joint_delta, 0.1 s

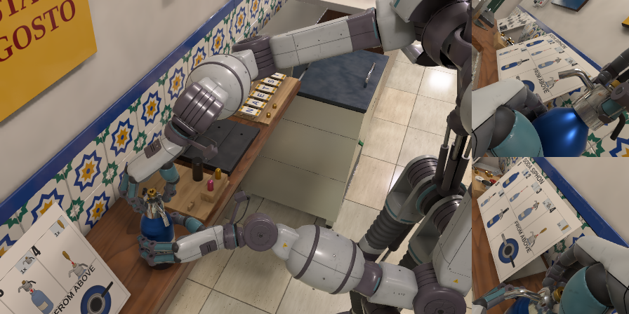R joints 72 19 -65 95 37 -86 54, 742 76 217, 0 0 -100, 99 15 0, 39, tips 16 28 153, 34 87 154, 10 89 155. L joints 15 12 -21 104 -26 -33 122, 744 76 110, 74 -64 -20, -65 -76 -1, 69, tips 21 -13 153, 30 -101 154, 7 -103 154. Torso joints 568. Base. Camera 700 829 1021, -14 -73 -67, -99 16 3

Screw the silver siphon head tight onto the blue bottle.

R501499499499497495505501t499500500i500501500m500501500 L496492504501489497502485t502475497i500516498m499510498 B500500500
